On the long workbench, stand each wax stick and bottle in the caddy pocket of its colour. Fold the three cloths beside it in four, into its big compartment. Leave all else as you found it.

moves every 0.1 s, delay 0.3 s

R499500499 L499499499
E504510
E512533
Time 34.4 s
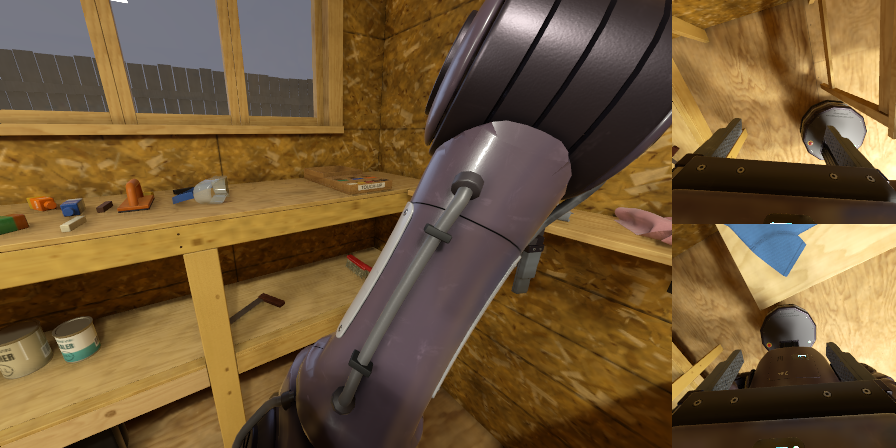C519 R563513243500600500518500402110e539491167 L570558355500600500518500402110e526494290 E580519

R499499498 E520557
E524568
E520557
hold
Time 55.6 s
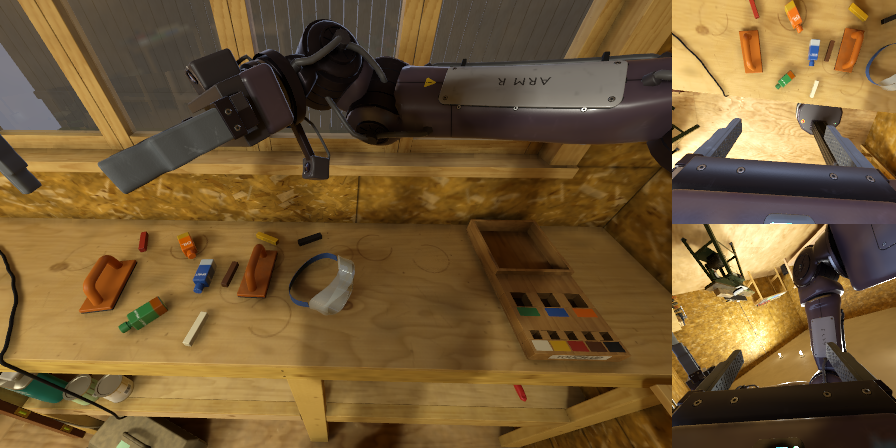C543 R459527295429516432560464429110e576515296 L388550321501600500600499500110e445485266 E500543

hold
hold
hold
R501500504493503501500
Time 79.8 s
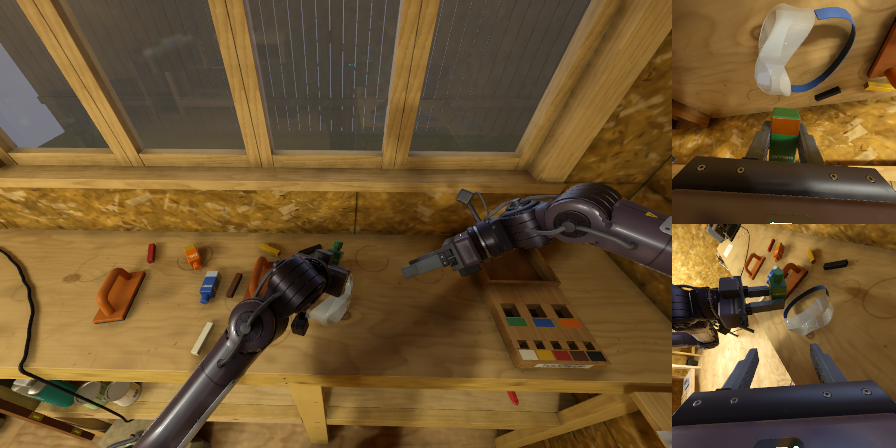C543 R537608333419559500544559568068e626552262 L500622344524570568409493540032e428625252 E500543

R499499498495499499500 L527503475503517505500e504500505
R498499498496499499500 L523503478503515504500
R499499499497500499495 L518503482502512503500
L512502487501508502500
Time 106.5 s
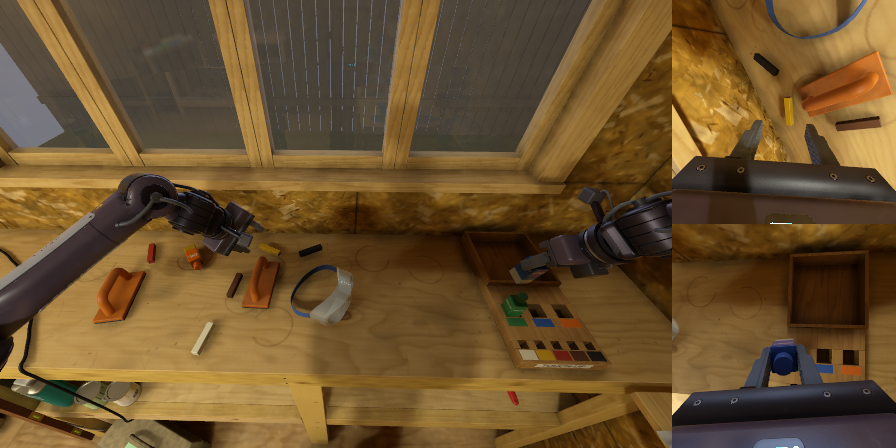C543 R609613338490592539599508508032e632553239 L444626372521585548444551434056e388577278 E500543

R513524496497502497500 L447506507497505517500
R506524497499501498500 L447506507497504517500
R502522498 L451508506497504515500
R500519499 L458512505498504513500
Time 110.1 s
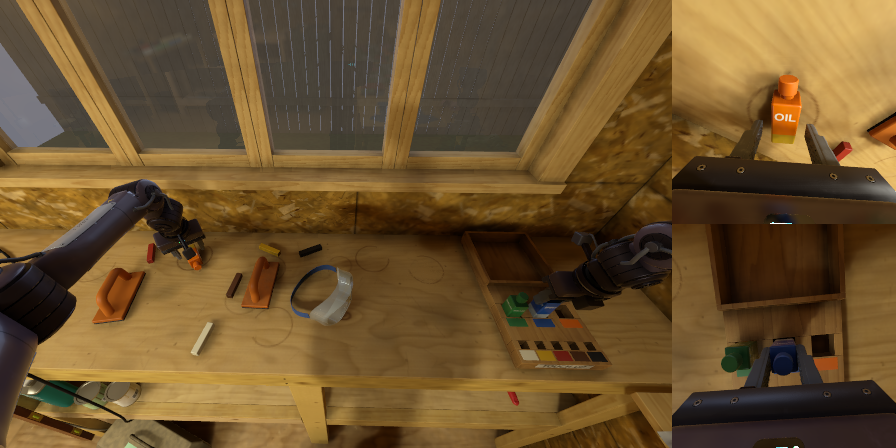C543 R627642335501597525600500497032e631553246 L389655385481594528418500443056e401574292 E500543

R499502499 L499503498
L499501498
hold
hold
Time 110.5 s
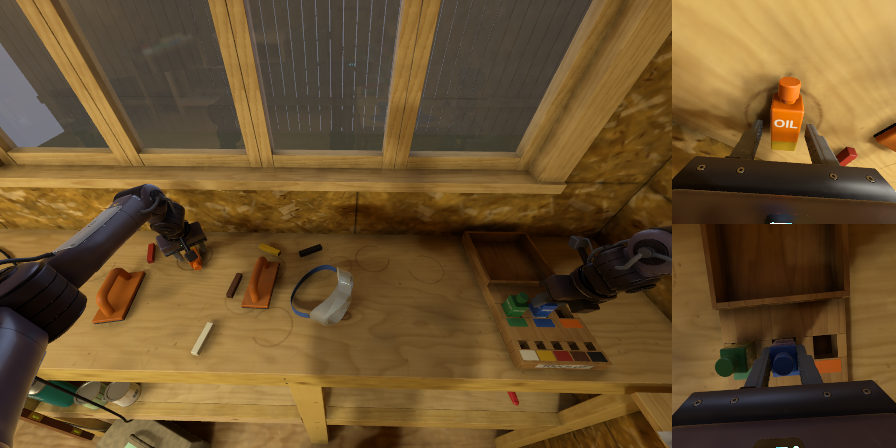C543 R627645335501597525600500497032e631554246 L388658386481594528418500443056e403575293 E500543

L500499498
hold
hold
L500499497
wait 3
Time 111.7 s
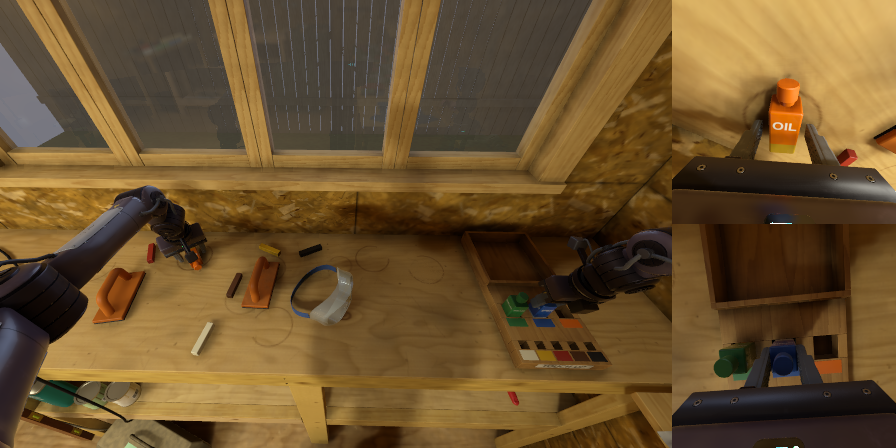C543 R627646335501597525600500497032e631554246 L388659386480594528418500443056e403575293 E500543

hold
L500499498500500500496
hold
L500499498500500500496
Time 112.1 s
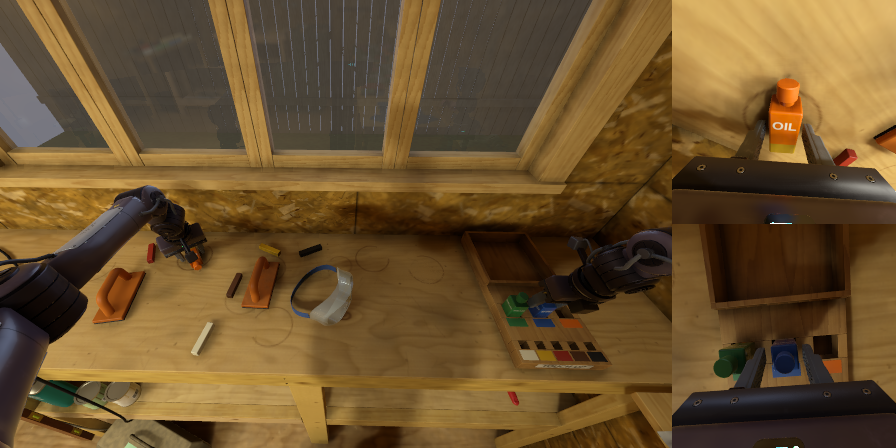C543 R627646335501597525600500497048e631554247 L388659386480594528418500443048e403575293 E500543

hold
L500499498500500500496
hold
L500499498500500500496
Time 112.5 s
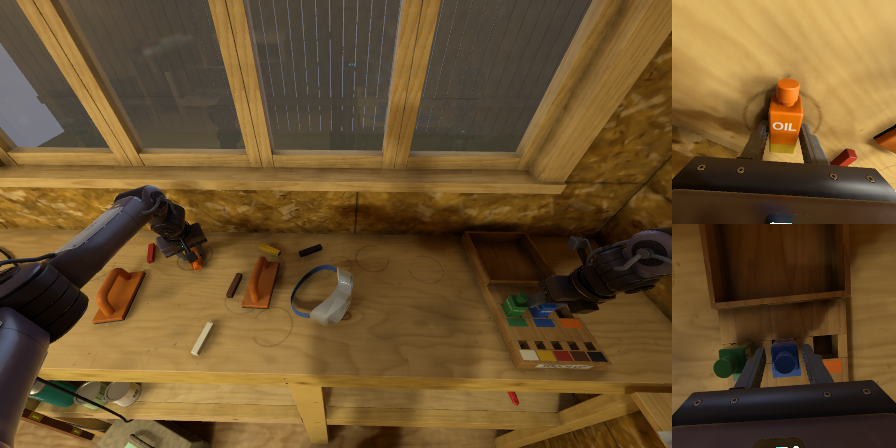C543 R627646335501597525600500497048e631554247 L388659386480594528418500443040e403575293 E500543

hold
L499499498500500500496
hold
L500499498501500500496
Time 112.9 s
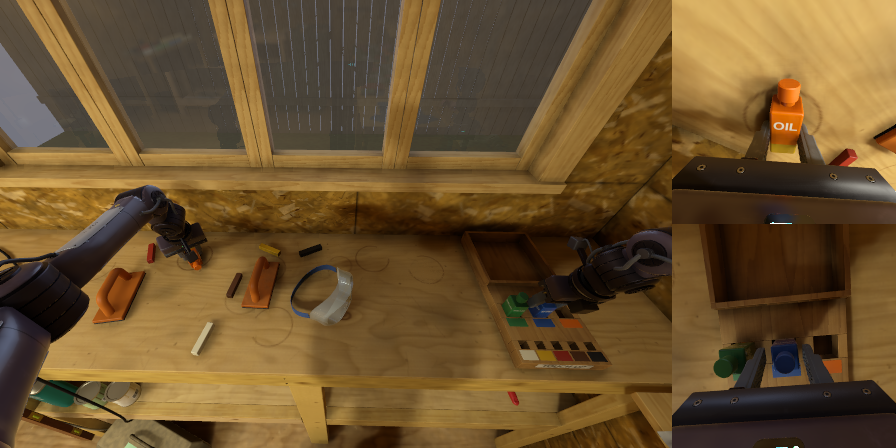C543 R627646335501597525600500497048e631554247 L388659386480594528418500443033e403575293 E500543

hold
hold
hold
R499498499 L500497497500500500505
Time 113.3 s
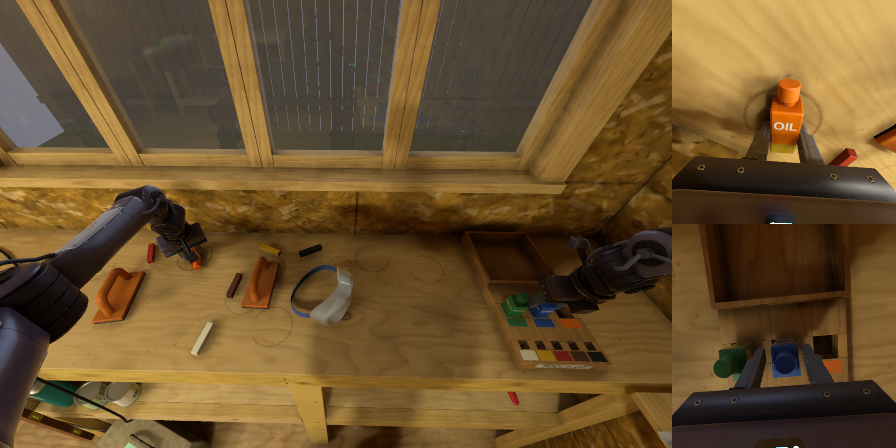C543 R627646335501597525600500497048e631554246 L388659386480594528418500443032e403575293 E500543

R499497499 L500494497
R499495499 L499488497
R499494498 L499482495502500500500
R499492498 L500474492503500500500
R499490498 L500469488504500500500
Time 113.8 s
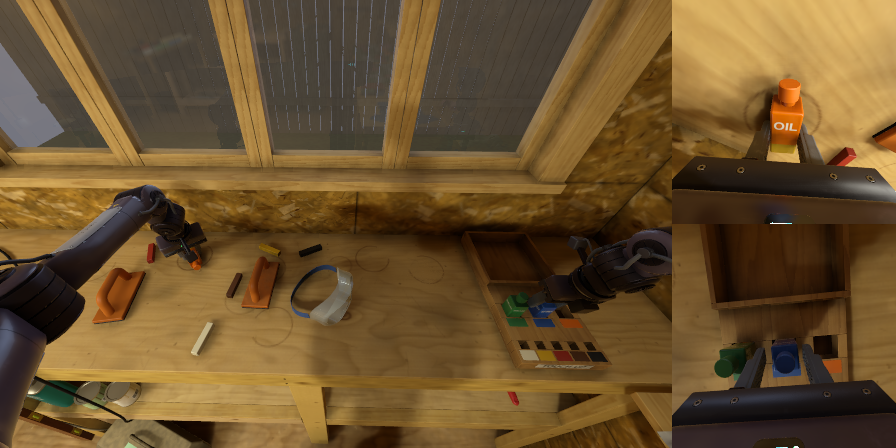C543 R627645335501597525600500497048e631554246 L388658385480594528418500443032e402575292 E500543

R499488498 L501465486506499500500
R499486499 L504464483507499500500
R499485499 L511467482507499498500
R498484499501499500500 L520473484506498495500
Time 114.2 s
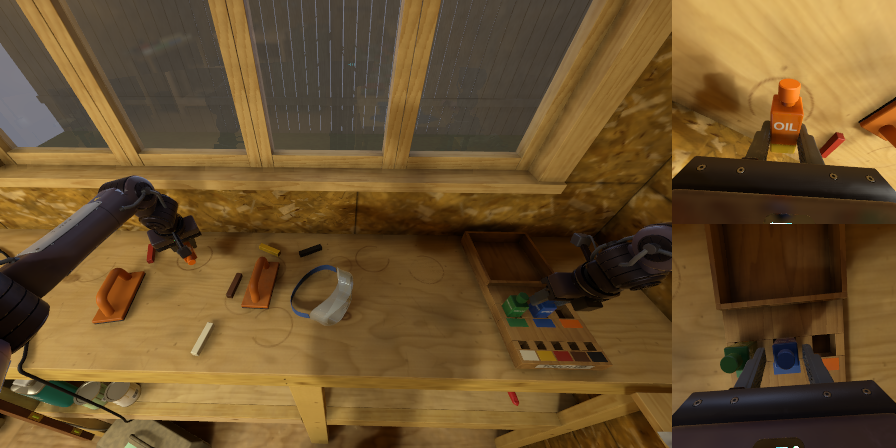C543 R627642335501597525600500497048e631554245 L388647383480592532418502443032e394572286 E500543

R496483500502499501500 L531480487504497492500
R493482500501499501500 L540487490503496489500
R488481502502498501500 L547492492502495487500
R483482502504497502500 L550494493501495486500
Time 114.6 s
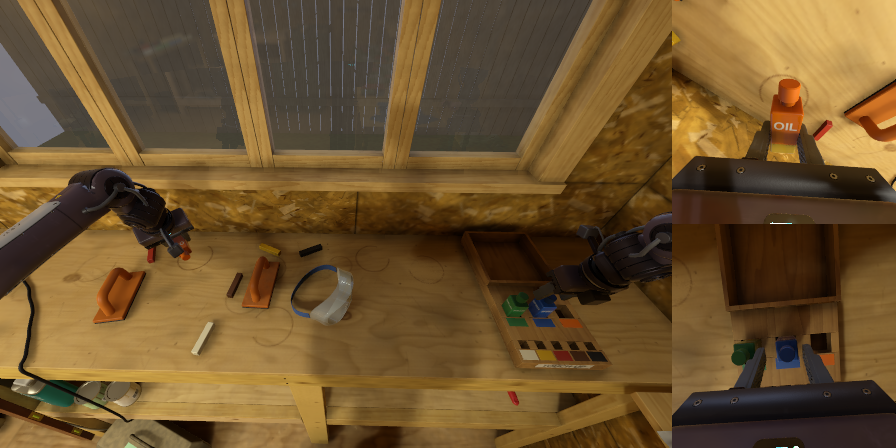C543 R626636335501597526600500498048e632553244 L394633376482589542419511442032e384570276 E500543

R477482502506496503500 L551495493501495485500
R470482502507495504500 L551495492501495485500
R463482504509494505500 L552494492501495485500
R458482505510493506500 L551495492500495485500
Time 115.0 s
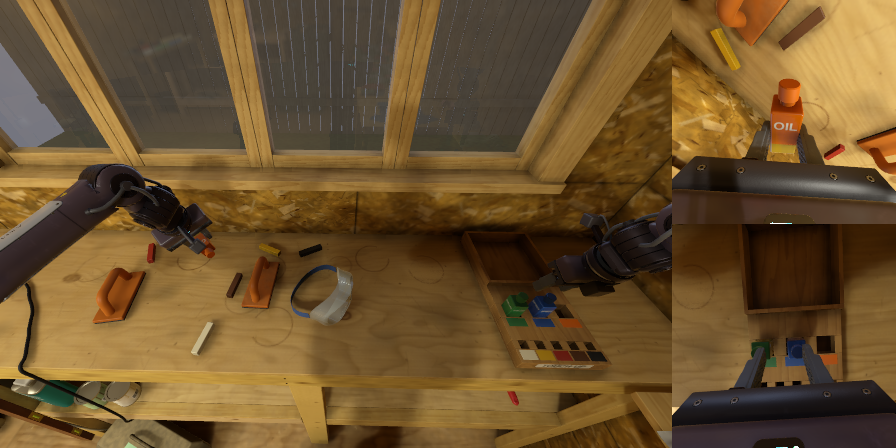C543 R621628336498595530600502501048e632553242 L413629373495590544427527437032e384571275 E500543

R454482506510492506500 L551495493501495484500
R452482506511492506503 L551495494501495485500
R452482505511492506500 L551494494501495485500
R455482505511492506500 L551494493501495485500e510509507
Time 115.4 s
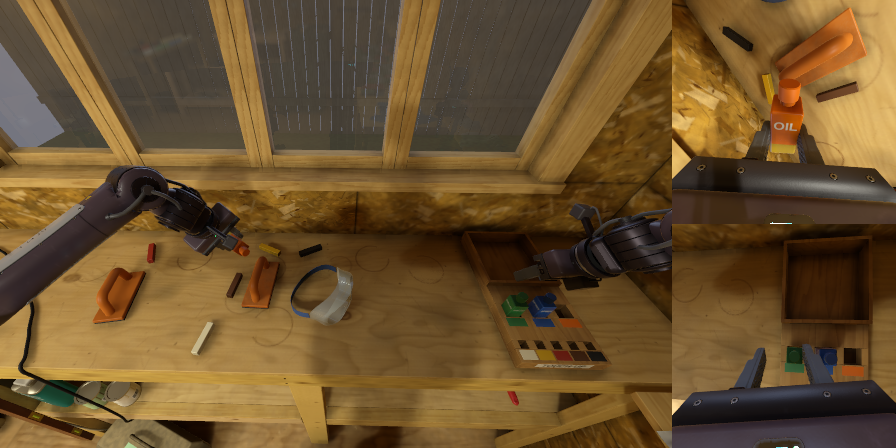C543 R606620339488590541599509511048e632554238 L437627370512588545441543432032e387575278 E500543

R458483504510492506500 L551494493501494485500
R460484503509493506500 L551493493501495485500
R462485504509494505500 L551493493501495485500
R465485504509494505500 L550493493501495485500
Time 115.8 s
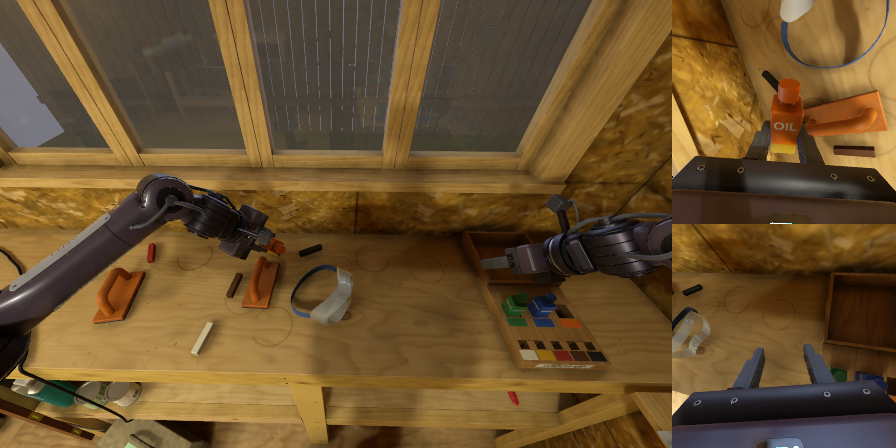C543 R585612342474581553596514525051e632554235 L460625367528583548458556428032e391580280 E500543

R468486503508494505500 L550493493501495485500
R470488502507495504503 L550493493502495485500
R473489501506496503500 L550493493502494485500
R475489501506496503500 L549493493501495485500
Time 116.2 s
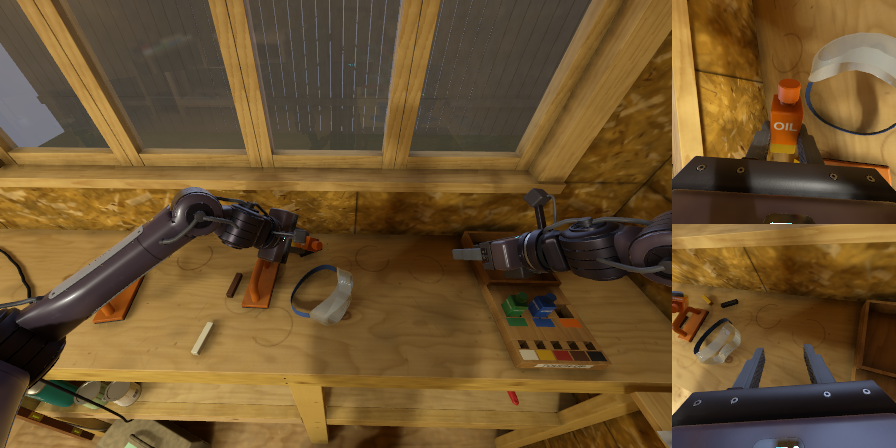C543 R568606344463570560592518536051e632554237 L483622365542574552478564426032e397586283 E500543

R478490501506496503500 L549492493501495485500
R481492501505496503500 L549492494501495485500
R483493500504497502500 L547493494501495486500
R485494500503498502500 L542494494501495487500
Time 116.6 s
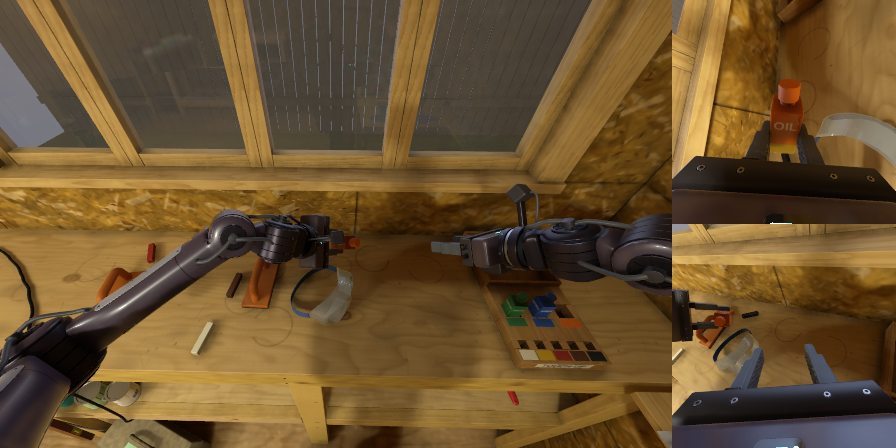C543 R556601345455562564588518544054e632553239 L506619363553562557500568426032e406595284 E500543

R488495500502498501500 L533494495502496489500
R490495500502498501503 L525495495501497492500
R493496499 L517496496501498494500
R495498499501500500500 L509498497
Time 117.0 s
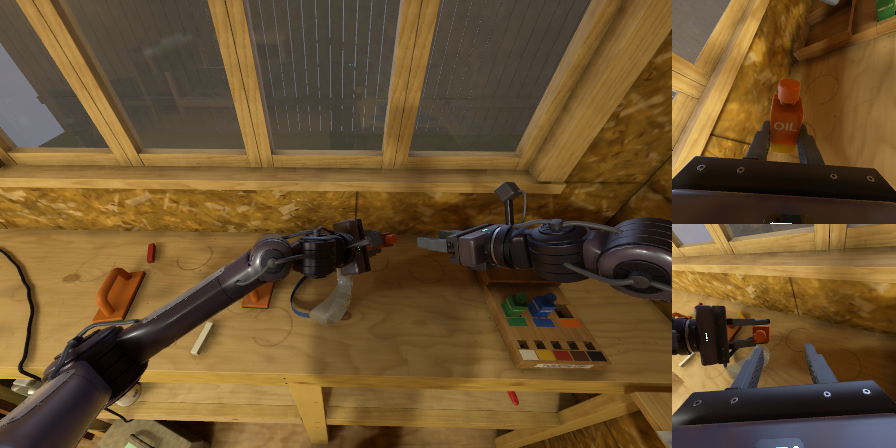C543 R549598346450556565585519549054e631553242 L527617360560550562520566428032e417603284 E500543

R497499499501500500500 L503499498500500499500
L500498499500500499500
hold
hold
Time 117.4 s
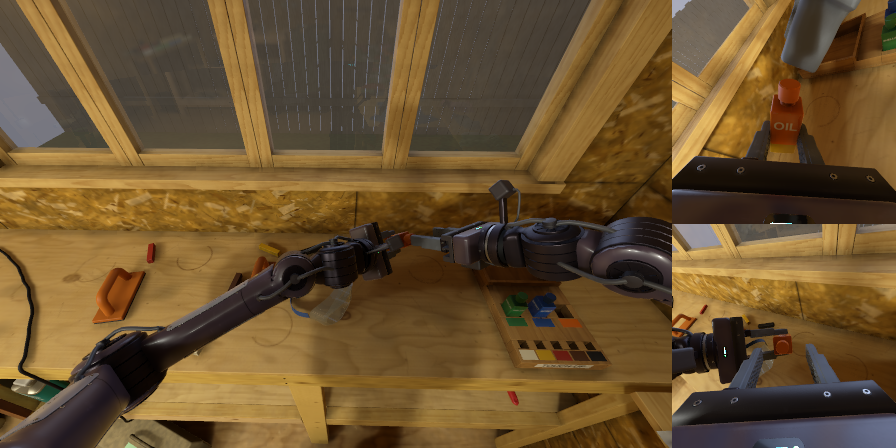C543 R546597346448555566584519551057e631553243 L536615359562543565528565430032e422605284 E500543

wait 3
L498499499
hold
L498499499
L498499499
hold
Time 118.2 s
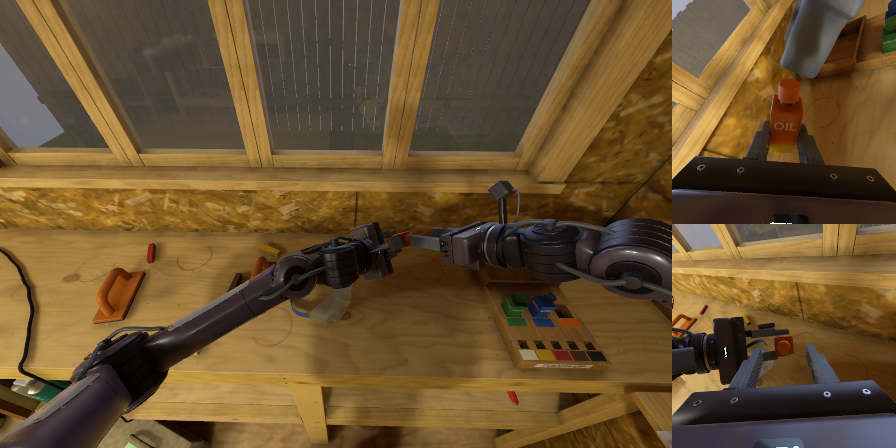C543 R546597346448554566584518551057e631553243 L536615359563543565529565429032e422605284 E500543

hold
R497500500
R496503502
R493508505
R490511508
R487515511
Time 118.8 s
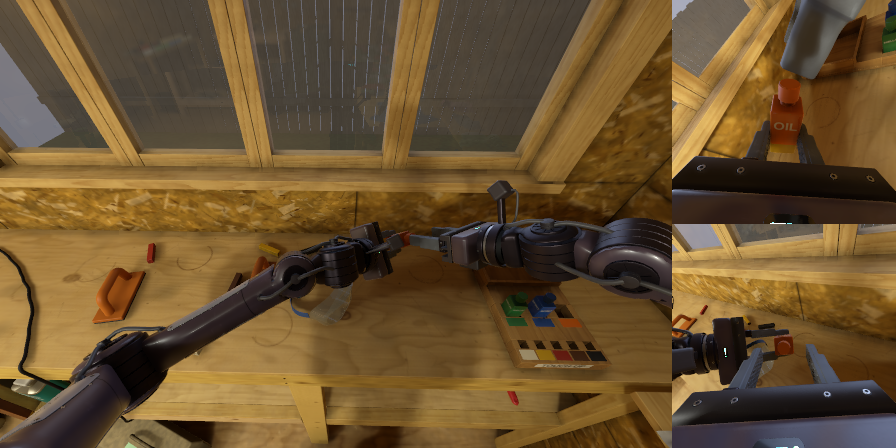C543 R545598347448554566584519551057e631553244 L536615360563543565529565429032e422605284 E500543

R486516512
R487515510
R489512508
R493508505
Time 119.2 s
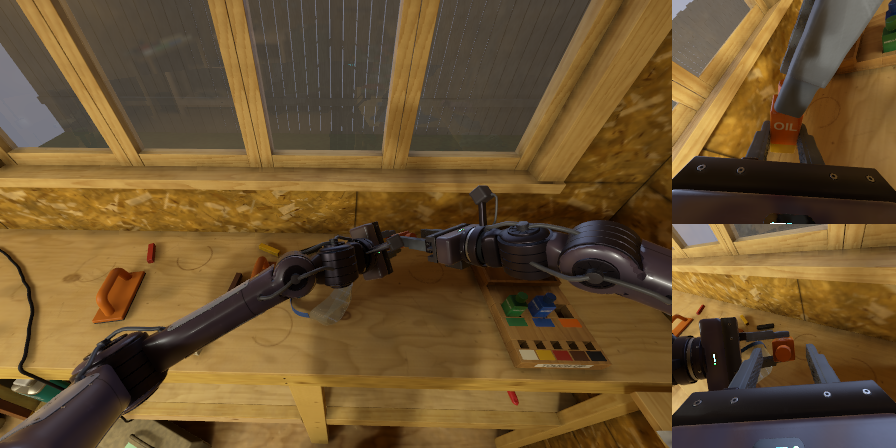C543 R541604352448554566584519551057e630554251 L536615360563543565529565429032e422605284 E500543

R495504502
R497502501
hold
hold
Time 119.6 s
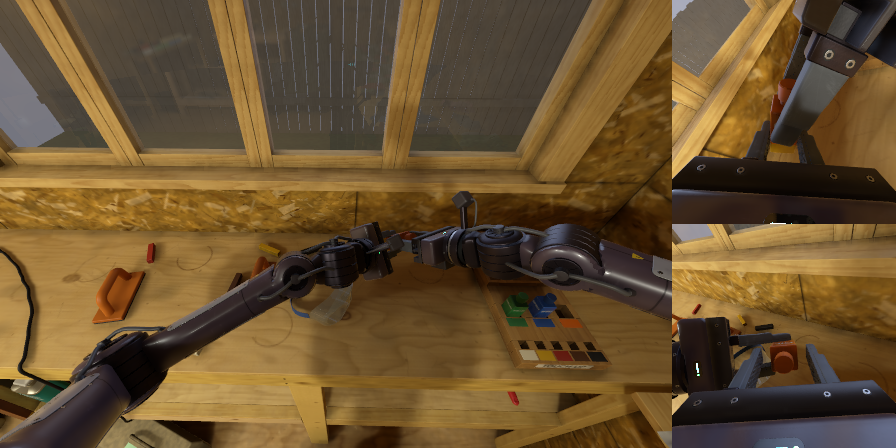C543 R538609355448554566584519551057e628555258 L536615359563543565529565429032e422605284 E500543

R499499498500500499496
hold
R498498498500500500500
hold
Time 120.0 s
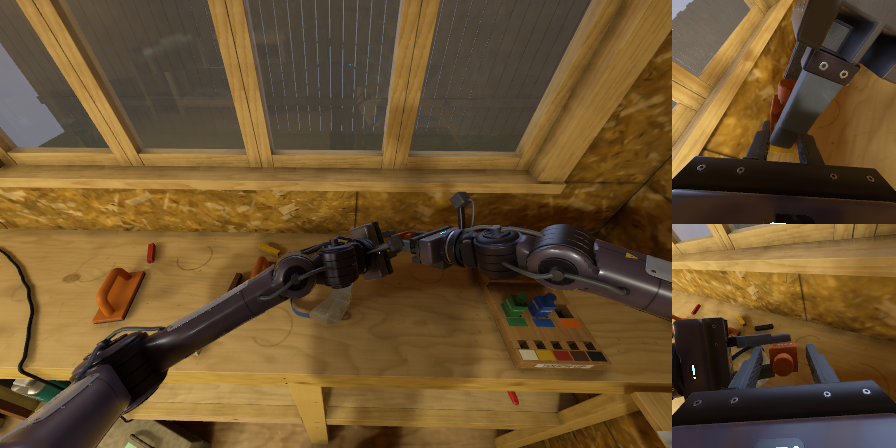C543 R537609356448554566584518551057e628555259 L536615359563543565529565429032e422605284 E500543

R499499499500500500496
hold
R499499499500500500496
hold
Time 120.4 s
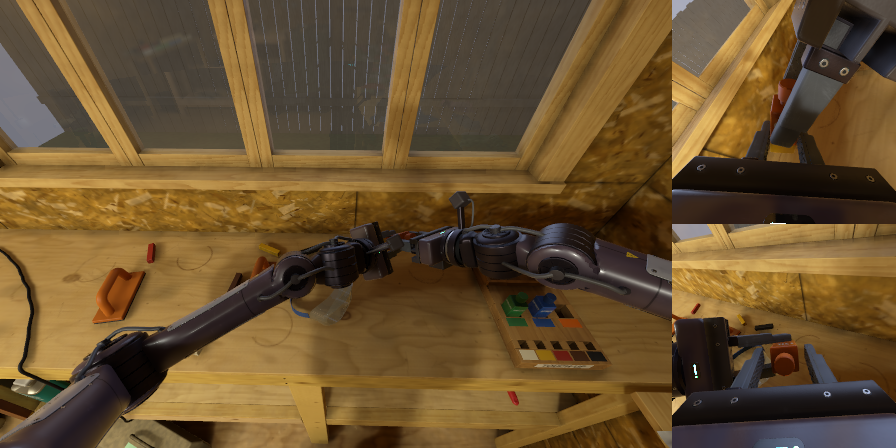C543 R537609356448555566584518551049e628555259 L536615359563543565529565429032e422605284 E500543

R499499498500500500496
hold
R499499499500500500496
hold
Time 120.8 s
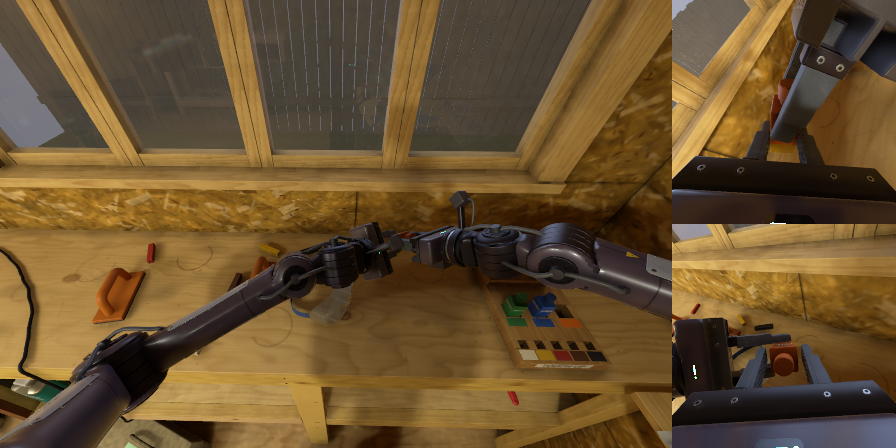C543 R537609356448555566584518551041e628555259 L536615359563543565529565429032e422605284 E500543

R499499499500500500496
hold
R499499498500500500496
hold
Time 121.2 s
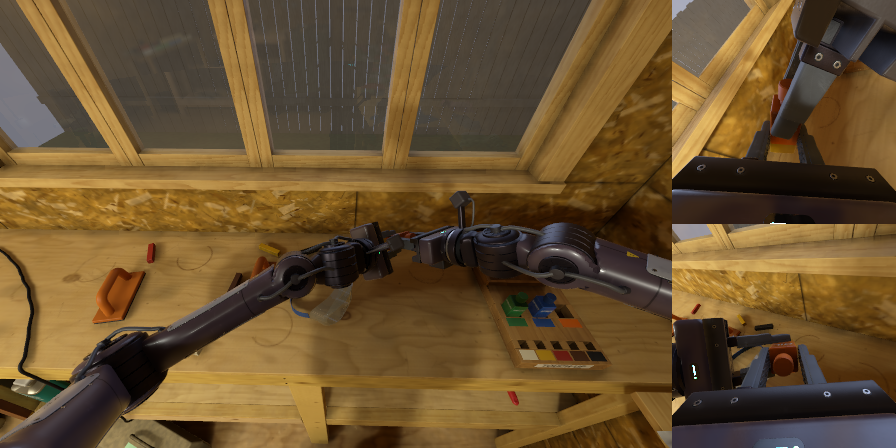C543 R537609356448555566584519551033e628555259 L536615359563543565529565429032e422605284 E500543

hold
hold
L498499499500500500523
hold
hold
R499499499500500500505
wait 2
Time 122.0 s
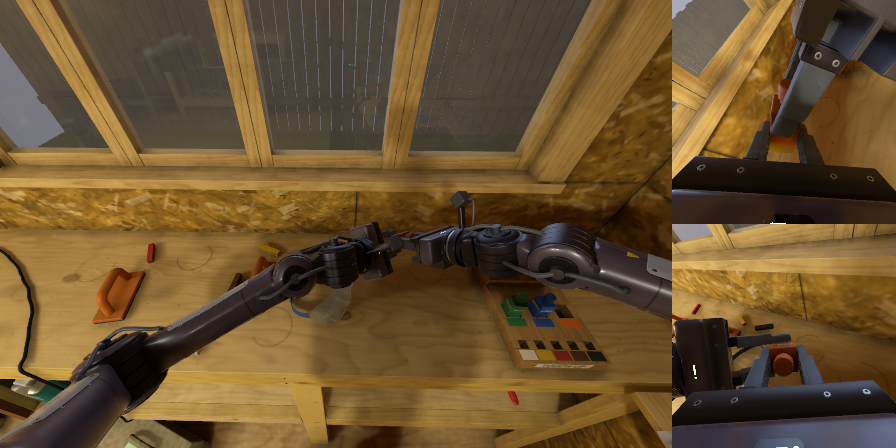C543 R537609356448555565584519551033e628555259 L536615359563543565529565429037e422605284 E500543

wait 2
R500497497
R502495496 L498500499
R506492493500500499500 L496500498
R511487489 L493500498
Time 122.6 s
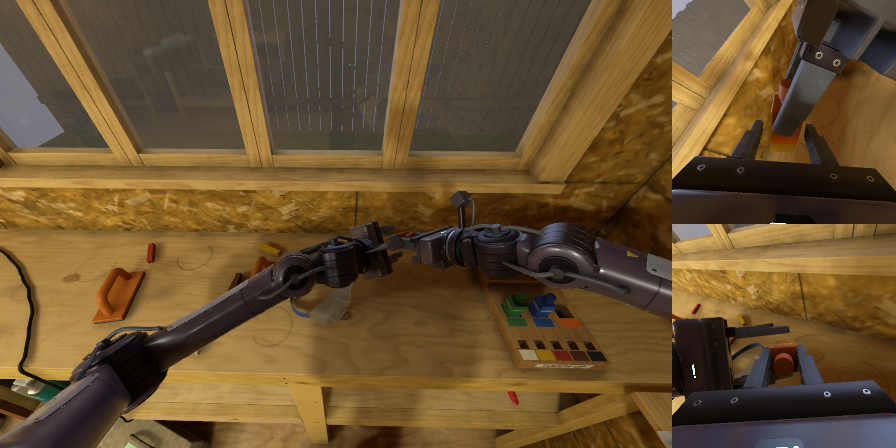C543 R537609356448555565584519551032e628555259 L536615359563543565529565429055e422605284 E500543

R520485487498502499500 L490501498
R529488487496503498500 L488501498499499500500
R537494488494504496500 L486501500498499501500
R544500490492506495500 L482503502498499501500
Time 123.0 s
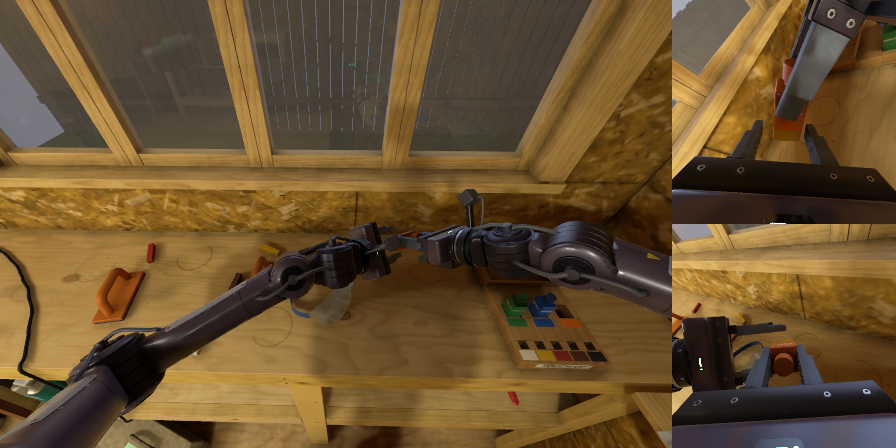C543 R541606353448555565584518551032e629554254 L535616359563543565529565429055e421605283 E500543

R549504491491507495500 L476505505496498501500
R551506492490507495500 L471506508494497502500
R552507492490507494500 L465506512492495504497
R553508491490508494500 L459507516490494505500
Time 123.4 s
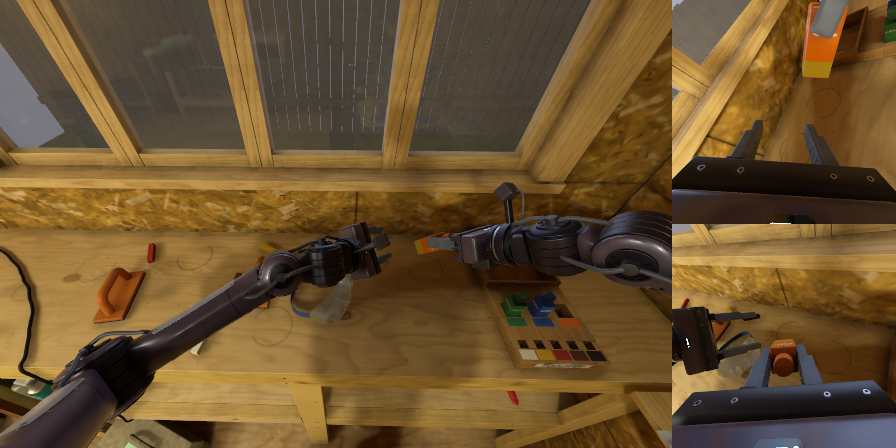C543 R557603348456564563588518543032e631553243 L528617360561545565529563428055e417605282 E500543

R553507491490508494500 L456508518488494505500
R552507491490507494500 L455508519487493505500
R552507491490507494500 L454509519486493506496
R552507491490508494500 L455511518485494506500
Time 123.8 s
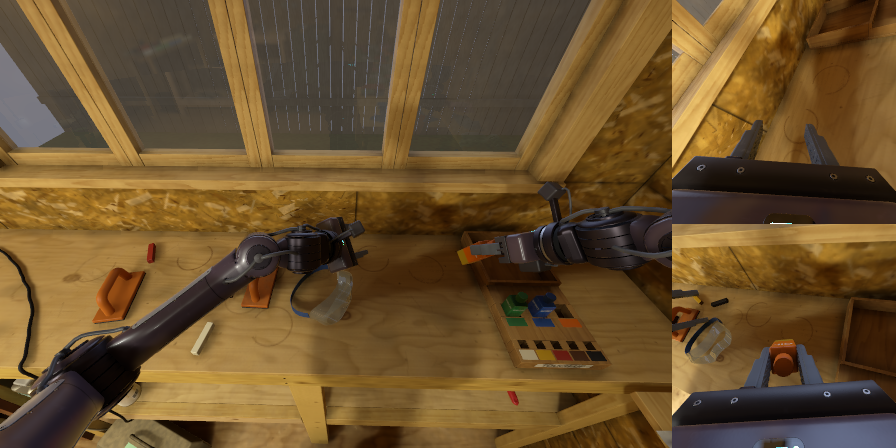C543 R581607345468576557594517530032e632553236 L513620366554556563531556423055e413603282 E500543

R553507491490508493500 L459512516485494505496
R552507490490507493500 L463512514485494504500
R551507490490507494500 L468513511486495504500
R550508491491507494500 L473513509488496504500
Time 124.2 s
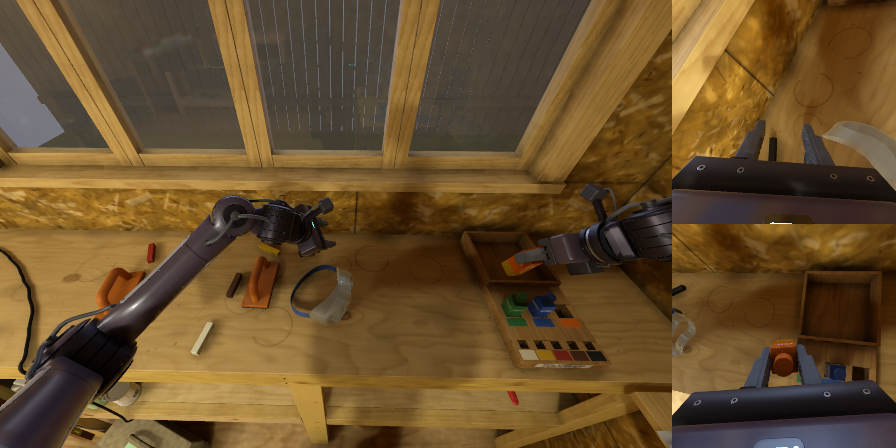C543 R605610341481586547598512517032e632553235 L494625375543572554535541416048e412597286 E500543

R544511491492507495500 L478513507490497503495
R537515492493506495500 L483513504493498502500
R527522494494504496500 L487514502495498501500
R515529496497502498500 L491513501497498501500
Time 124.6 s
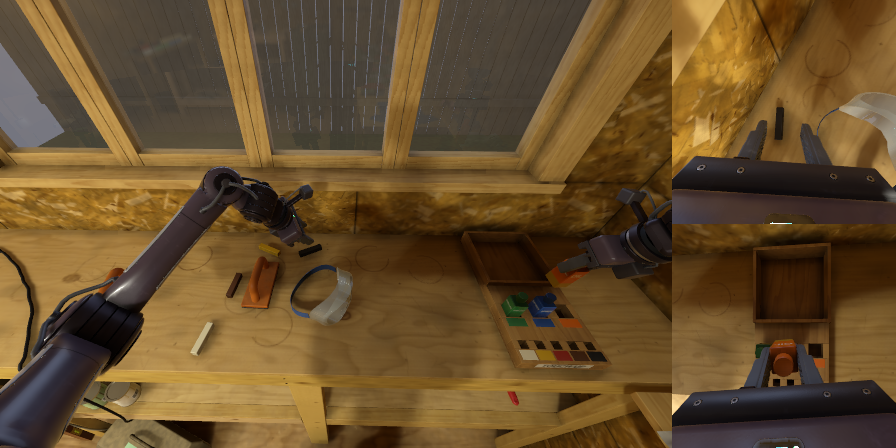C543 R629614337494594535600505505032e632553239 L479631380535585540540525412044e415591293 E500543

R507532498499501498500 L494511501498499501495
R503530498 L496510500
R500524498e499499507 L497507499499500500500e503500501
R499515499 L497504499e503497503
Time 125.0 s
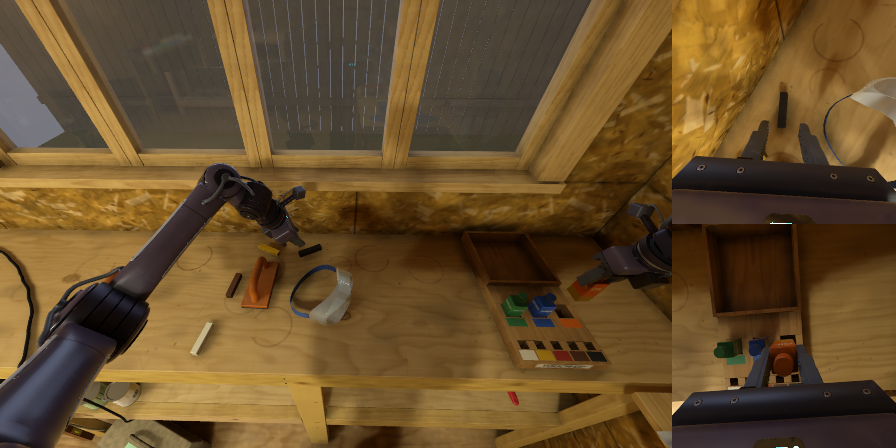C543 R641624335500596526600500498032e631553243 L474637382532589534543518411039e417589295 E500543

R499506500 L498501499
R498503497
hold
hold
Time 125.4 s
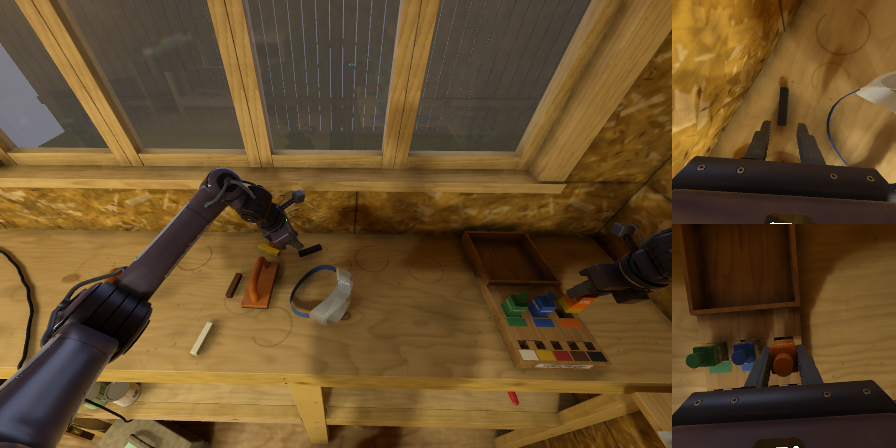C543 R643636335501596526600499498032e631554244 L473640383531590532543517411034e417589295 E500543

hold
L499500499
R499499499 L499502500499500500500
L500504500497500500500
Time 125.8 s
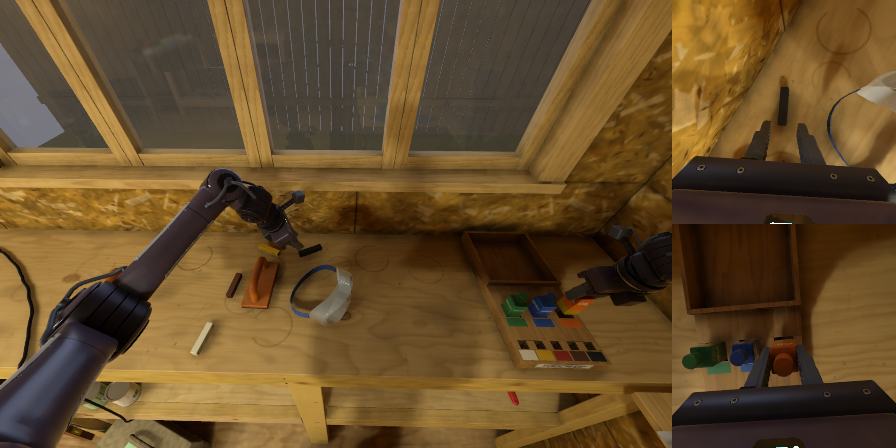C543 R643637335501596526600499498032e631554244 L473641383531590532543517411034e417589295 E500543

R499500499 L500506501497500499500
R499501499500500501500 L500508502496499499500
R498501499 L499511503494499499500
R498502499 L499512504494500499500
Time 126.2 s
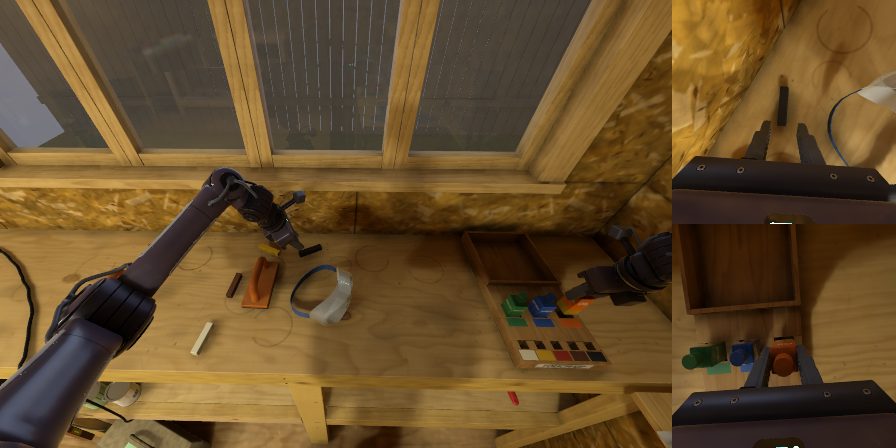C543 R643637335501596526600499498032e631554244 L473642384531590529543514411034e419588296 E500543

R499503499 L500514504493500499500
R499504498 L501514503494499499500
R499506498499500500500 L502513502496499499500
R499507498 L501512500
